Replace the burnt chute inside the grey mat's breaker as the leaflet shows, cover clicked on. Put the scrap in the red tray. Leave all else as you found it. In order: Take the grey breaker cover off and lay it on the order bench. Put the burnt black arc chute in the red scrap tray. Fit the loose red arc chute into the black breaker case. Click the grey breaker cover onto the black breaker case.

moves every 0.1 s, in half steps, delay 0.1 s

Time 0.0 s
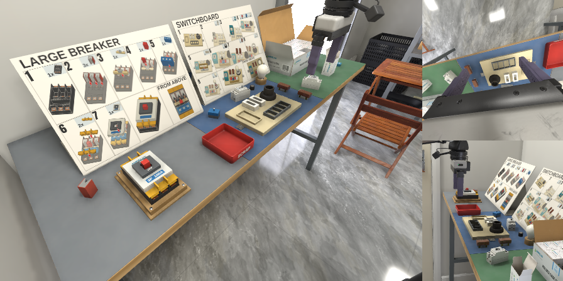C540 R578561397500600500428500430110e663515370

hold
B501503504
B504509513
B509519526
B513528537
B515534546
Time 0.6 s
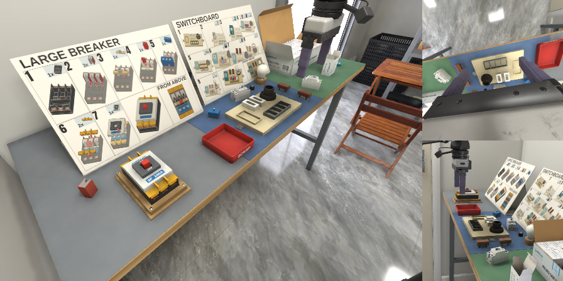C540 R570561393500600500431500428110e656515369

B516537551
B516538553
B515536549
B513531542
B510524532
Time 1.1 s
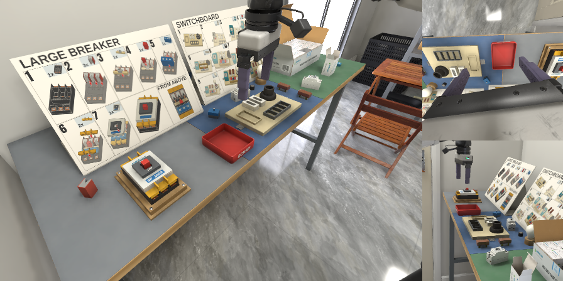C540 R524561365501600500446501416110e617515360

B506514521
hold
hold
hold
hold
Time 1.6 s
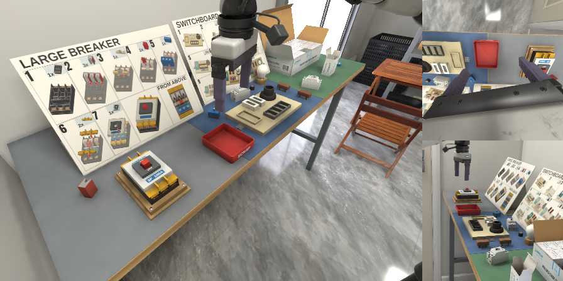C540 R514561357500600500450500413110e603515354

hold
hold
hold
R484502493500512500460
R466506483500528500460
R447514473500548500460
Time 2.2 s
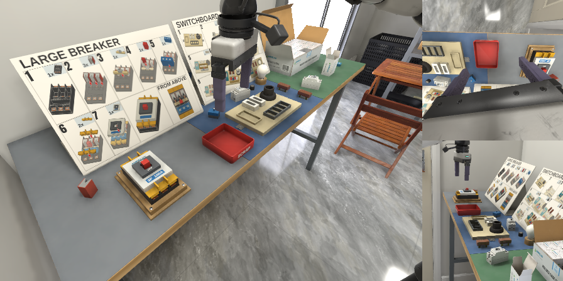C540 R513561356500600500448500415110e603515355

R434520467500562500500
R428526466500572500462
R430530465500576500500e430498511
R433532465500578500500e431512513
R434534467499578503500e433510509
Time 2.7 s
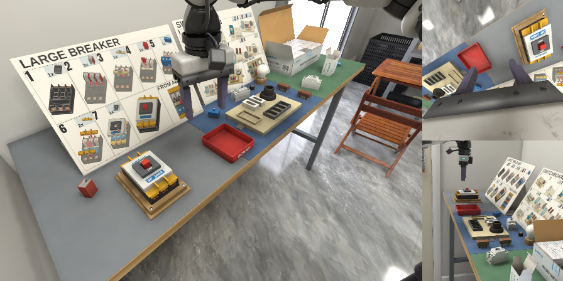C540 R497566348501600500411501455070e587510357

R435532469501578502500
R437532468500580500500e432498499
R436534466500580500500e430524504
R434536467499578503500e429528503
R431534467501574502500e427514495
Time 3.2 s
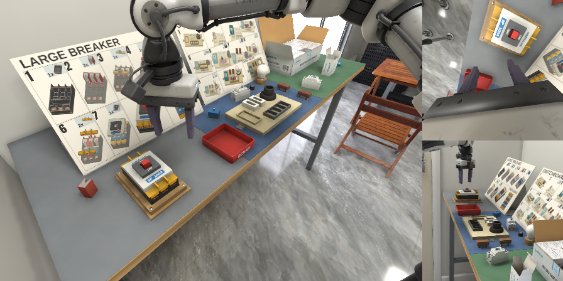C540 R482574341501600500401501517062e568513358

R434528467500568500500
R446520472500552500500
R461512481501534502500
R480504491501516502500
hold
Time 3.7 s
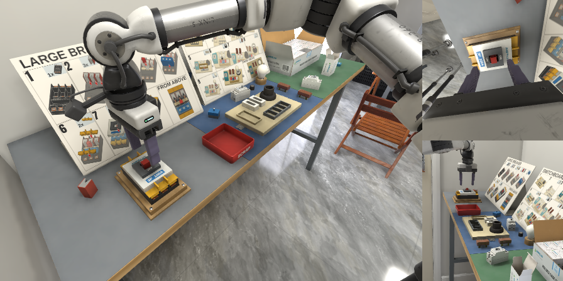C540 R465582332501600500428501569062e552515356

hold
hold
hold
R499516503
R499530503500498500500
R499540503
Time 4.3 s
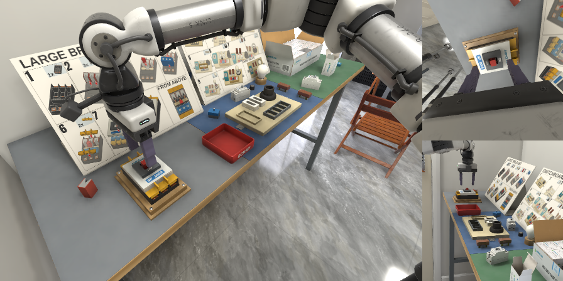C540 R464583332500600500429500571062e552515356

R499536503
R500528500
R500520500
R500510500
hold
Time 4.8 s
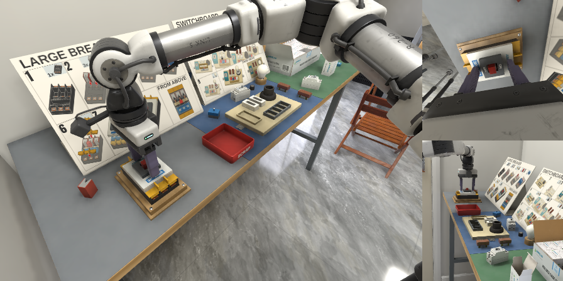C540 R464591332500600500429500570062e551519357

hold
R500500500500500500467
hold
hold
hold
hold
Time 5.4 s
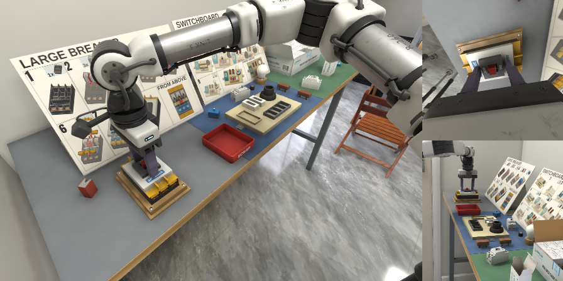C540 R464591333500600500429500570047e551519357

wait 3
R500496500
R500492500
R500488500
R500486500
hold
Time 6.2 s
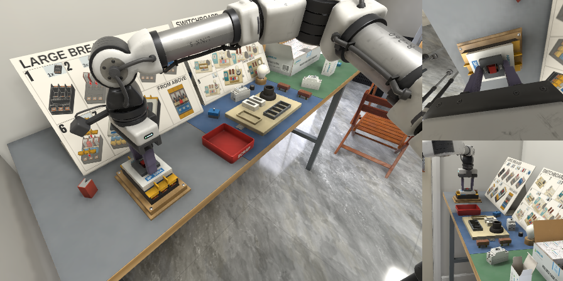C540 R464590332500600500429500570046e551519357

R500496500
hold
hold
R500484500
R501466502
R511454510
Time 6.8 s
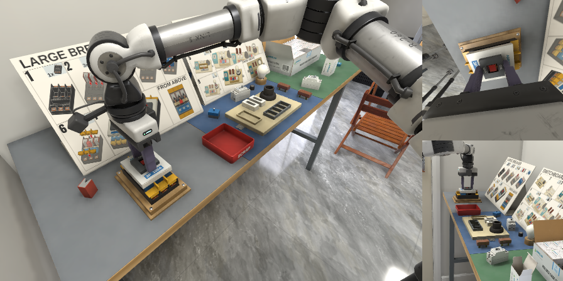C540 R464587333500600500429500570046e551518357

R524458521
R543480542
R560504557
R567530565
R563546563
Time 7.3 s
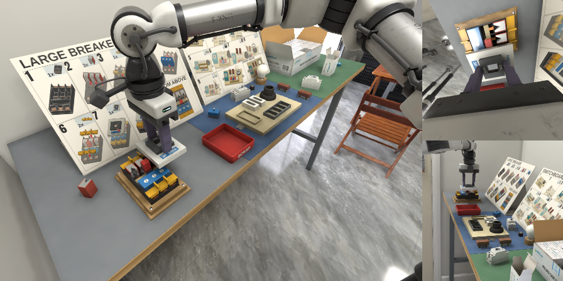C540 R474582342500600500429500570046e561514358

R551564551
R539574538
R522570522
R510556508
R502536503
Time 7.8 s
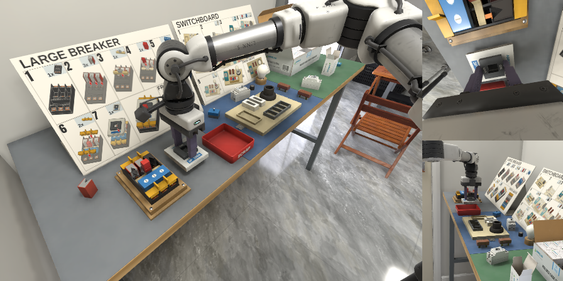C540 R484598352500600500428500570046e573522361

R500522500
R500510500
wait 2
R500502500500500500510
R500502500500500500509
hold
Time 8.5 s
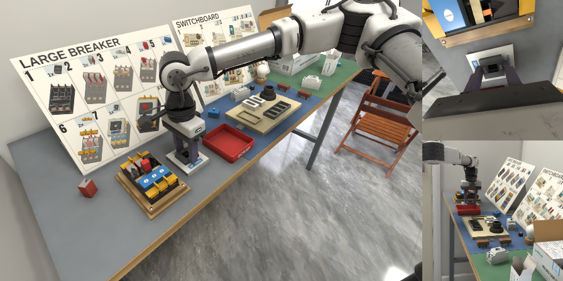C540 R485602352500600500429500570046e573525362

hold
hold
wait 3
R500480500
R496460498
R479440489
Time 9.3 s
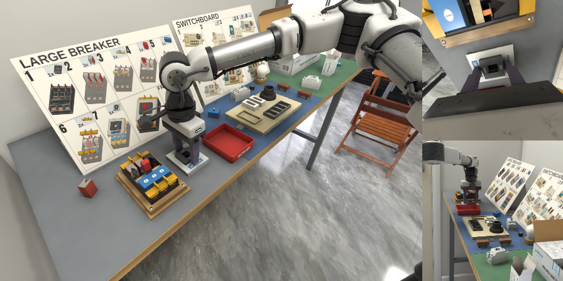C540 R485601352500600500429500570055e573524361

R458434476
R436442463
R423458457
R417474454
R422484456
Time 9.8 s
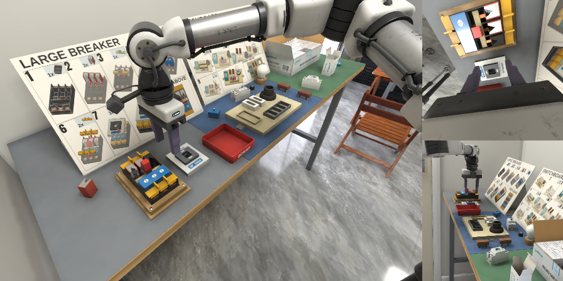C540 R473587346500600500429500570055e562518359

R439492464
R458498476
R478500490
hold
hold
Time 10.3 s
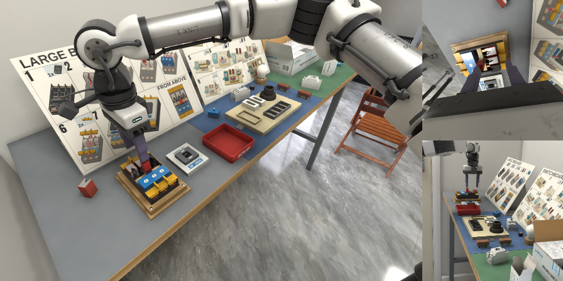C540 R459585338501600500429500570055e547518356

hold
hold
R513508513500498500482
R523518526
R524532528
R515542517
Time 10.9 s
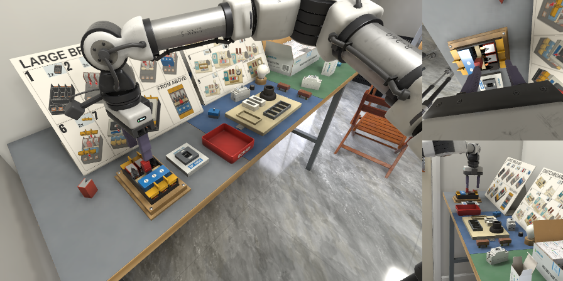C540 R461587341500600500428500569055e550519357

R509552515504502500500
R505558516
hold
R504558514509500499500
hold
